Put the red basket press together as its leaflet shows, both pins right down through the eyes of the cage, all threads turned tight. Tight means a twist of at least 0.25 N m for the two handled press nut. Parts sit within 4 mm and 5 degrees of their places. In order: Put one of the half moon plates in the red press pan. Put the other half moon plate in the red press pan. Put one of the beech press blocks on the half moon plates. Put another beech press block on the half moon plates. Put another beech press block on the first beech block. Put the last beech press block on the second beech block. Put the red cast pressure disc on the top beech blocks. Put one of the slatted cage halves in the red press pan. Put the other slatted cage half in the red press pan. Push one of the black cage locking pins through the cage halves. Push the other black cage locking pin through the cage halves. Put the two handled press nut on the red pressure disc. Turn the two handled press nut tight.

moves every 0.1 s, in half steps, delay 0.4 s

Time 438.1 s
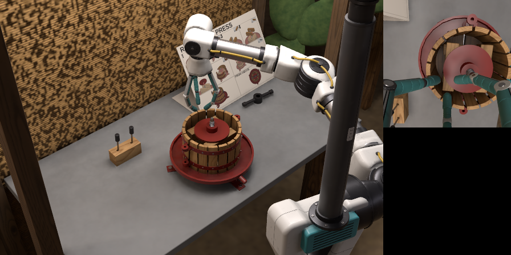C541 R501792613501600499522499402027t500480699i517510700m483510699e583733572

B503501503
B513505515
B527511531
B540517546
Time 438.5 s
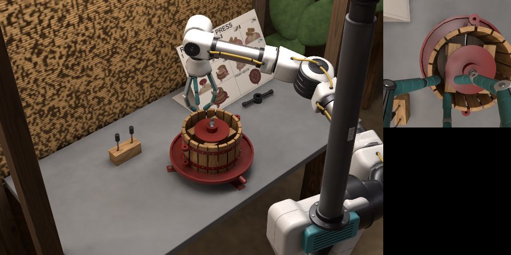C541 R501792614500600500521500402027t500480699i517510700m483510699e582734572

B548522557
B552524562
B551522561
B545518553
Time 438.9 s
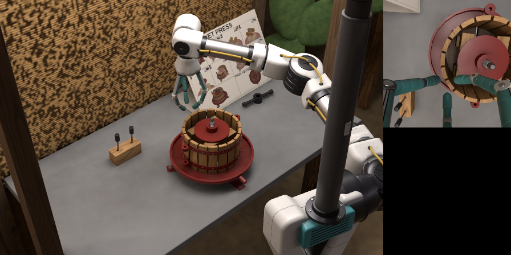C541 R488792615500600500527500404027t500480699i517510700m483510699e573734576

B534513540
B520507523
hold
hold
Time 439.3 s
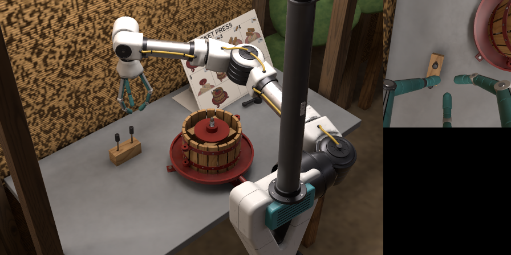C541 R442793612501600500544500410027t500480699i517510700m483510699e535734589

hold
hold
hold
hold
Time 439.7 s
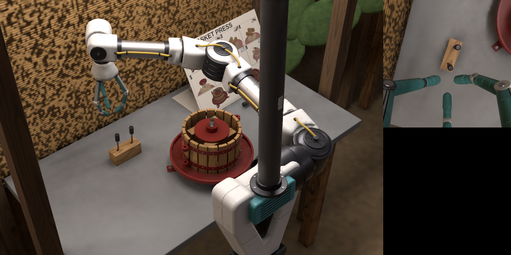C541 R428792610501600501549500413027t500480699i517510700m483510699e519734594

hold
hold
hold
hold
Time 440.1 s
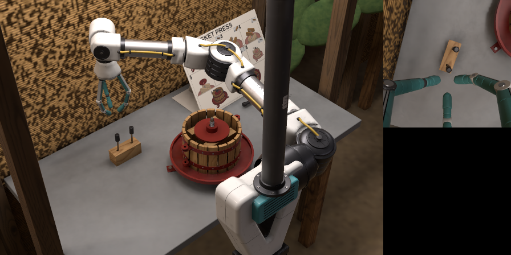C541 R429792611500600500549500413027t500480699i517510700m483510699e519734594

R500516496
R499538494
R499568492
R499584490
R499578490
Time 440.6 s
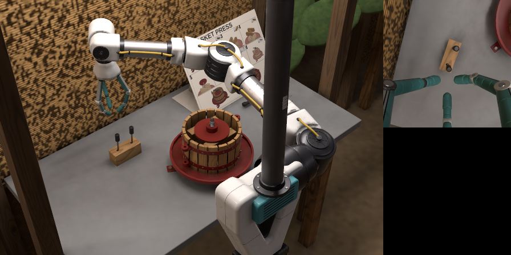C541 R429792611500600500549500413027t500480699i517510700m483510699e519734594

R499562492e505532508
R499534494
R502516496
hold
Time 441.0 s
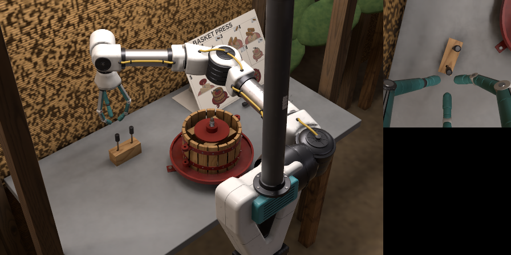C541 R429803610500600500548500413027t500480699i517510700m483510699e520739596

hold
hold
R504510498500498504500
R508522499499498506500
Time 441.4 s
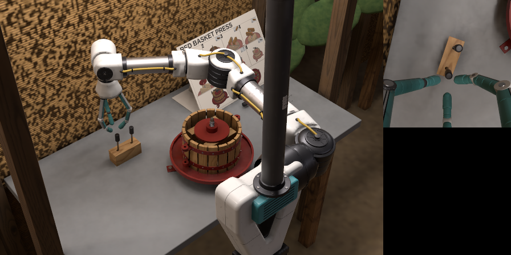C541 R429810610500600500549500413027t500480699i517510700m483510699e520743597

R510540501499498508500
R510548501499500508500
R506548499501500506500
R502538498
R500522498
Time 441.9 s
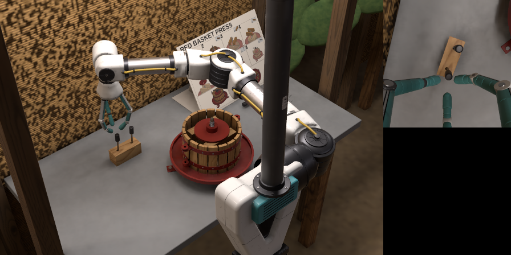C541 R429811610499600500549501413027t500480699i517510700m483510699e522744599

R500510496
hold
hold
hold
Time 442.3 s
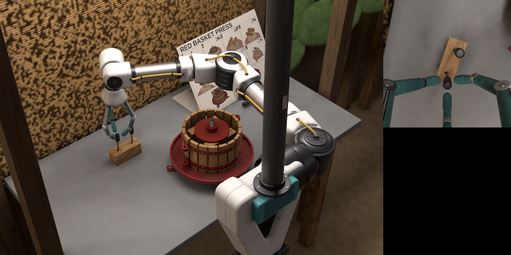C541 R430819610495600500549502413027t500480699i517510700m483510699e526749602

Rt500502501i497498500m501499501
Rt500504501i495497500m503498501
Rt500505500m504498500
Rt500507500i495497500m505497500
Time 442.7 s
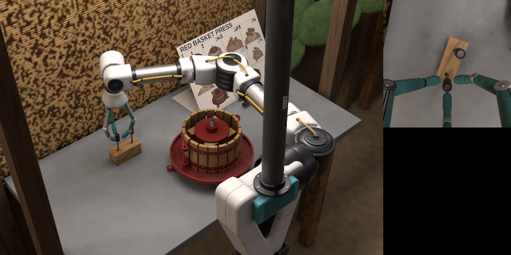C541 R430821610495600500549502413027t500480699i517510700m483510699e526749602

Rt500507500i495497500m505497500
Rt500506500i495497500m504497500
Rt500503498i496498498m504498498
Rt500507497i491495496m509495496
Rt500511495i486492493m514492493
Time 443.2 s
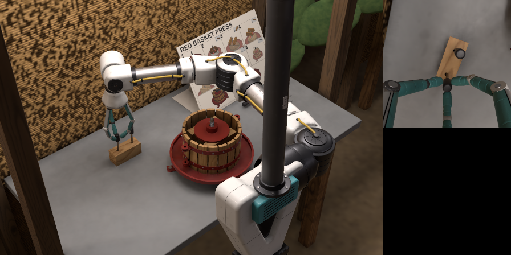C541 R430821610495600500549502413016t500486700i512507700m487508700e526749602

Ri486491494m515491494
R500494496t500511496
R500480496
R502464496m514492494e496476496
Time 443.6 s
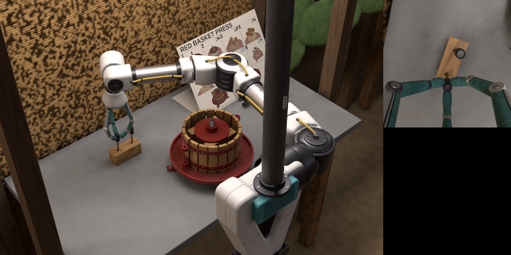C541 R430821610495600500549502413012t500489700i510506700m488507700e526749602

R502448498i486492494e500472496
R504440498e500468496
R504438498
R506438495
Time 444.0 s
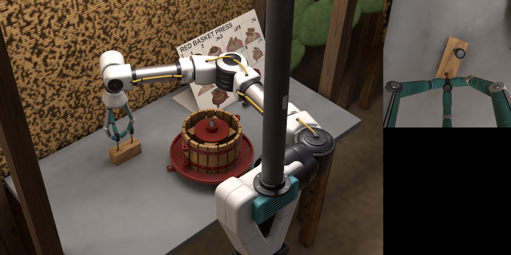C541 R430820610495600500549502413011t500490699i510506699m489507699e526749602

R517444490500502498500
R531450483500504498500
R556454473500508498500
R579454463500512498500e571472530
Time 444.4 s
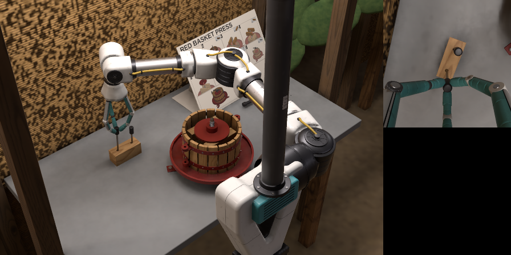C541 R431812610495600500549503413011t500490699i510506699m489507699e527744601

R606446452500518496500e596464536
R625436443500522496500
R637432438499524494500
R639430435497524494500
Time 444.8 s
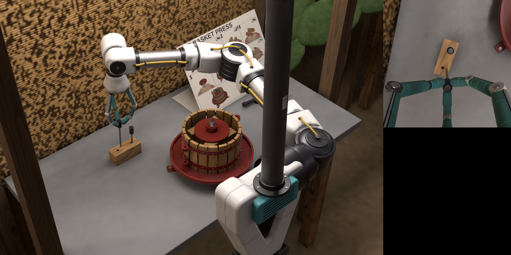C541 R435803608495600500547502412011t500490699i510506699m489507699e530740603

R641428435497524494500e612462514
R637430436497524494500e611458506
R625432441497522494500
R610442448497518494500
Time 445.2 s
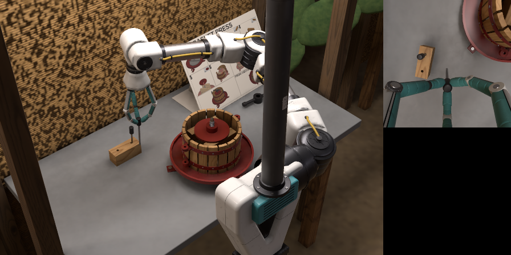C541 R454794601496600501537502407011t500490699i510506699m489507699e548733609

R579462463498514496500
R552484473
R527498484498504496500
hold
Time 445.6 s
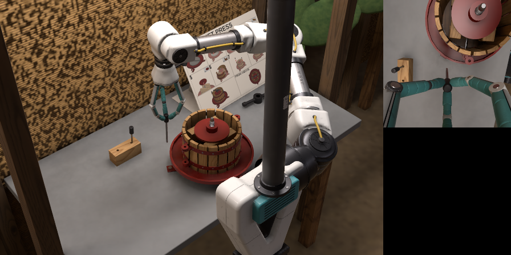C541 R478782591498600501524501403011t500490699i510506699m489507699e566726611

hold
hold
hold
hold
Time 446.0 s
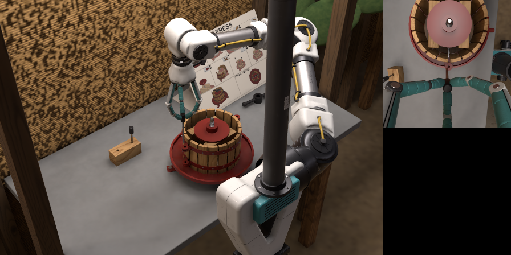C541 R489778586500600500518501402011t500490699i510506699m489507699e575724610

R500504498498500500500
R500512498
R500520500498500502500
R500526498
R500528498t500510497m515493494
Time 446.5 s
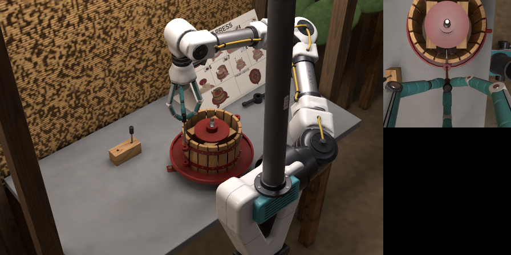C541 R489778586501600500518500402011t500490699i510506699m489507699e575724610

R500526496
R500518496
hold
hold
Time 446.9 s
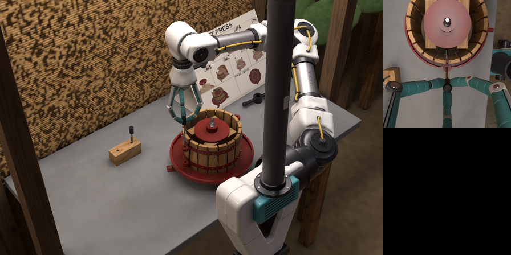C541 R489782586500600499518499402011t500490699i510506699m489507699e576727611

hold
R500514498e508504501
R500532498
R500554498
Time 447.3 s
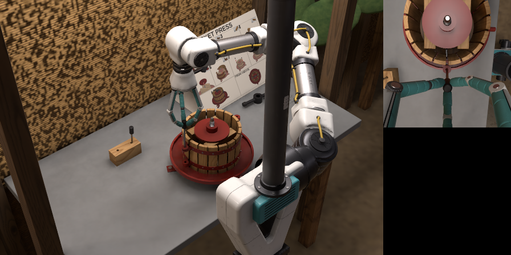C541 R489785586500600499518499402011t500490699i510506699m489507699e576729612

R500564496i485493494m515492494
R502564496
R502556496
R502550496500500502500
R500546496
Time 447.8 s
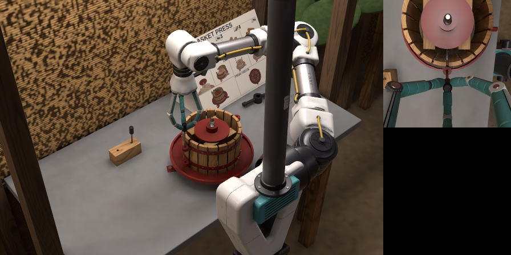C541 R489790586500600499518499402011t500490699i510506699m489507699e576730612

R500542496
R500536496e506516501
R500524496
hold
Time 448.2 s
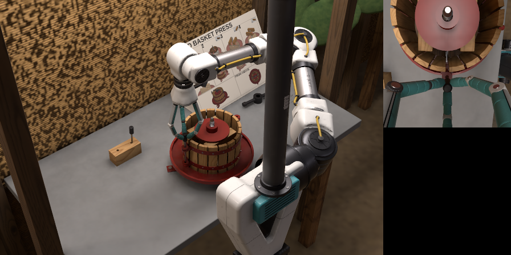C541 R490800586500600499518499402011t500490699i510506699m489507699e577736614

hold
hold
Rt500505498i493496497m507496497
Rt500499500i500500501m500500501
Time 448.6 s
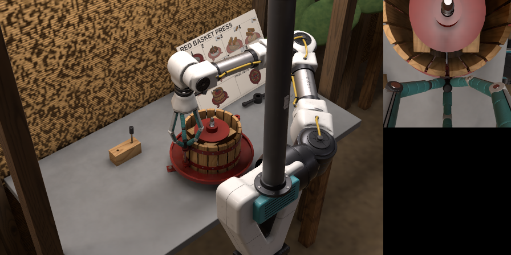C541 R490807586499600498518499402011t500490699i510506699m489507699e577739614

Ri501500500m499500500
R500502498t500498500i501501500m499501500
Rt500498500i501501499m499501499
Rt500497500i502502500m498501500
Rt500493500i505503500m495503500
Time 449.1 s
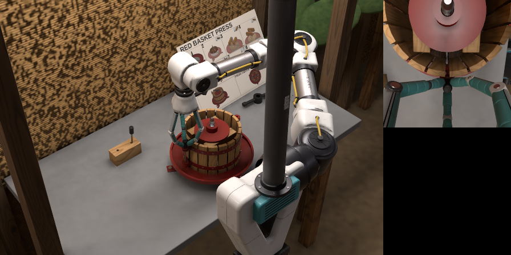C541 R490807586499600499518499402012t500489699i510507699m488507699e577738614

Rm496502500
Ri504501500m498501500
hold
R500490498i503500500
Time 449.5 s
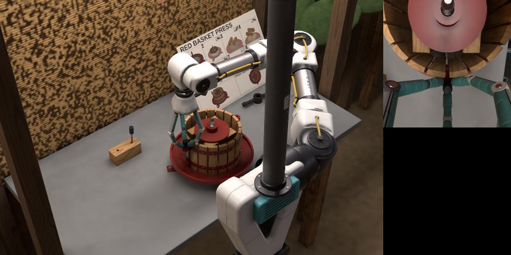C541 R490807586499600498518499402018t500485699i512508699m486509699e577739614

R500480498
R500468498
R498460498
R492462501500502500500i500500501
R483472508500504500500i499500500
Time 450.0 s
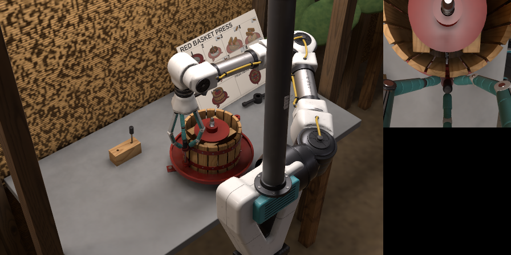C541 R490807586499600498518499402026t500481699i516510699m483510699e577739614

R475482514500506500500
R470492521500506500500
R466496523500506500500
R464502525500508500500
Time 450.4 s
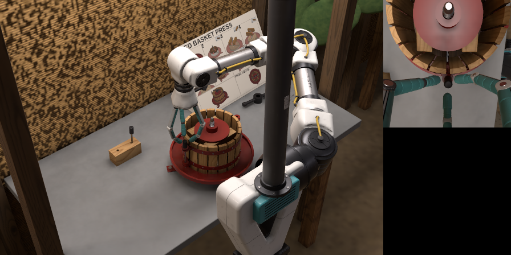C541 R489802586499600499518499402028t500480699i518510699m483510699e577736614

R454504530500510502500e472504500
R441508541500514502500e460504500
R421512555502518504500e446504497
R400518571502524504500e423512493
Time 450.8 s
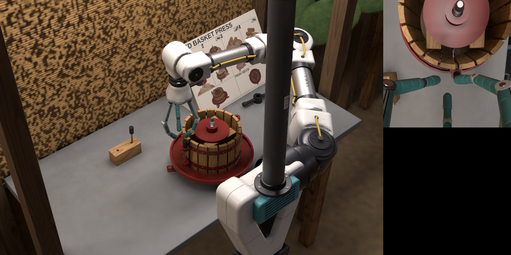C541 R485800590499600498514498401027t500480699i517510699m483510699e574736614

R383522583502528504500e405514488
R373522590502530504500
R379520583502528504500
R390518576504526504500
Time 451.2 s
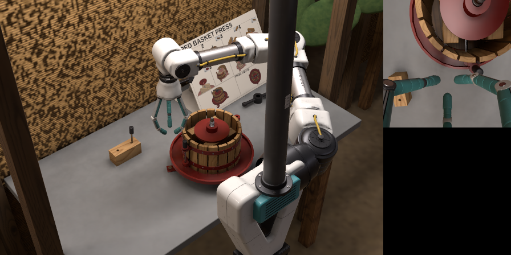C541 R476801596498600498507498400027t500480699i517510699m483510699e567736613

R413518560504520504500
R441522541504514504500
R468520523
R487512509
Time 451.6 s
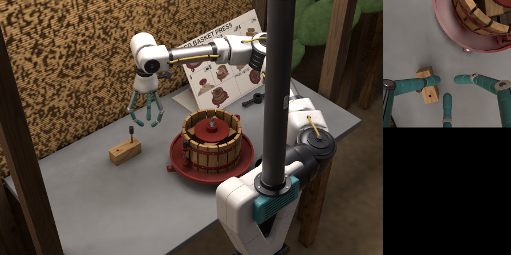C541 R455805611497600498491498400027t500480699i517510699m483510699e549739610

hold
hold
hold
hold
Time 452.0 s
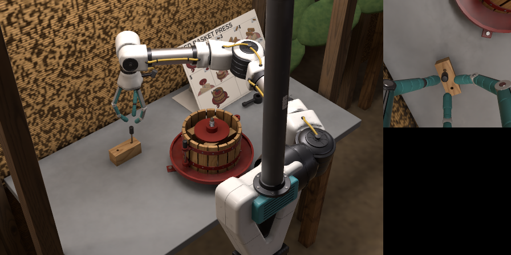C541 R443809619496600500482499402027t500480699i517510699m483510699e538742607

R498510496e496500498
R498524496
R498542496
R498550496
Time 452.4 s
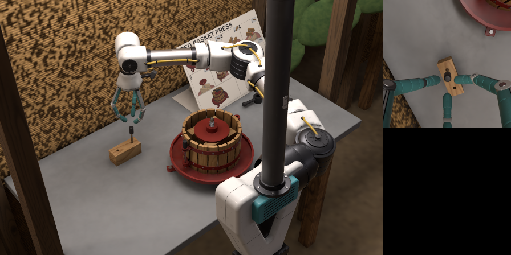C541 R443810620495600500481500402027t500480699i517510699m483510699e538742607

R498548496
R498536498
R500522496
hold
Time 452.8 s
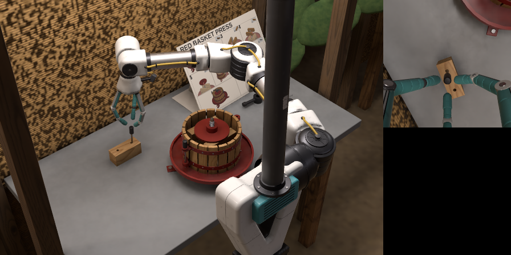C541 R442815620495600500481499402027t500480699i517510699m483510699e537743607

hold
hold
R500498498t500502500i498499500m502498500
Rt500504500i496498500m504497500
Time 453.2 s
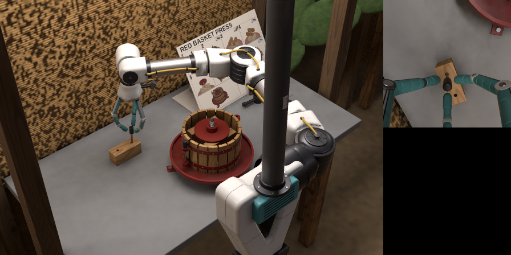C541 R442821620495600500481499402027t500480699i517510699m483510699e537747607

hold
Rt500504500i496498500m504498500
Rt500504500i496498500m504498500
Rt500504500i496498500m504498500
Rt500504500i496498500m504498500
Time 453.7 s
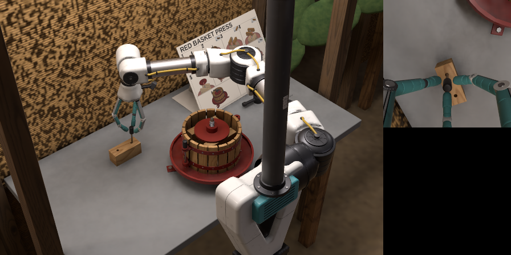C541 R442821620495600500481500402021t500483699i515509699m486508699e537747607

Rt500501500i498498499m503498499
Rt500505498i493495497m508495497
Rt500509496i487492494m513492494
R500496496t500511496i486493494m514492494
R500486496
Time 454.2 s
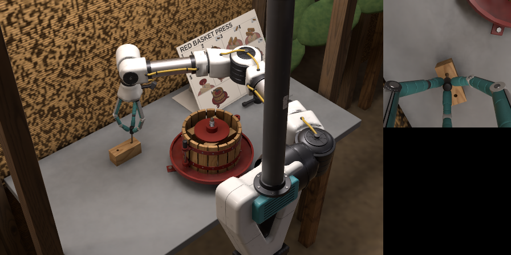C541 R442821620495600500481500402013t500487700i511507700m489507700e537747607

R502472496t500509497m513493495
R502462498
R502458498
R502456498
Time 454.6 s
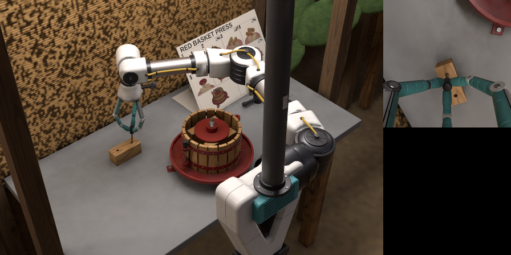C541 R442821620495600500481500402011t500488699i511506699m490506699e537747607

R502456496
R502456496e500478496
R504456496e500476496
R508460499500502500500
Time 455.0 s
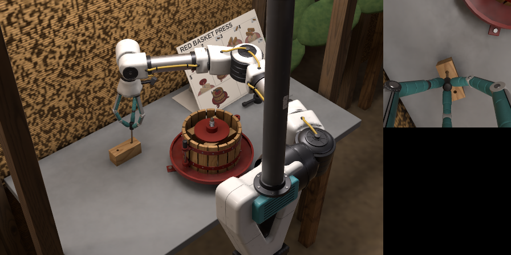C541 R442815620495600501481500402011t500488699i511506699m490506699e538745607

R514464501
R522470504500504500500
R531476505500506500500
R543480508500508500500
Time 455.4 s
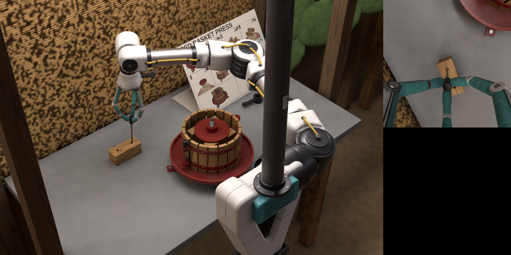C541 R443808620495600501481500402011t500488699i511506699m490506699e538741607

R555480509500510498500
R578474517500514498500
R602466523498518498500e592484522
R625458531498524498500e614480520
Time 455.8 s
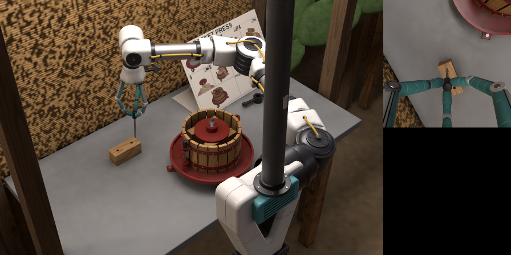C541 R446804621495600501479499402011t500488699i511506699m490506699e541739607

R642452534498528498500e626482517
R650452535500530496500e627488511
R652450535500530496500e629488503
R651452533498530496500e628490495
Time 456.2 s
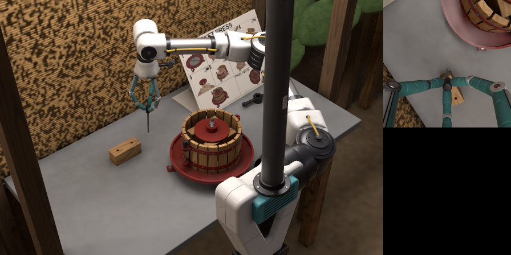C541 R460800625495600501471499404011t500488699i511506699m490506699e552737611

R649448531498532496500
R651448523498532496500
R650448513498534496500
R648450491498534496500
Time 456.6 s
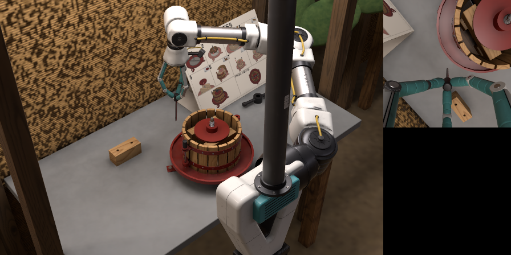C541 R485792631496600501455500411011t500488699i511506699m490506699e574734613

R642452467498534496500
R622458445498530496500e605502463
R598466433498526496500e589502464
R565482440498520496500e560506475
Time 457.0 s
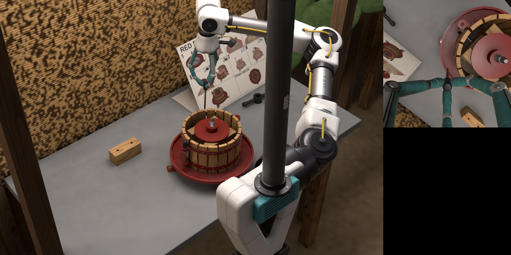C541 R510784636497600501439499421011t500488699i511506699m490506699e595733611

R538500454
R518506474
R507504487500502498500
Ri487492495m514494495
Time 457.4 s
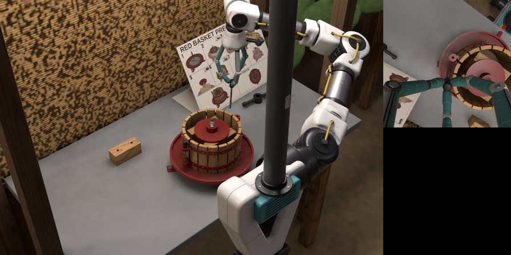C541 R531778628498600500426499433011t500488699i511506699m490506699e614734605

hold
hold
hold
hold
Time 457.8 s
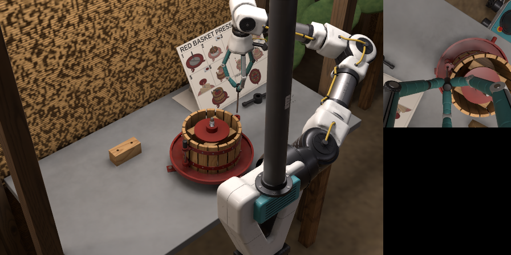C541 R534779624500600500423500436011t500488699i511506699m490506699e618736603

R497502494
R497510492500500502500
R497518492
R499524494
R500526496
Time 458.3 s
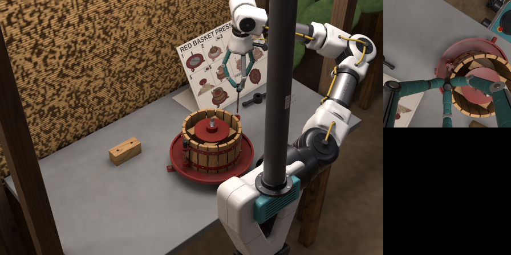C541 R534779624500600500423500436011t500488699i511506699m490506699e618736603

R498526498
hold
R500508496
hold
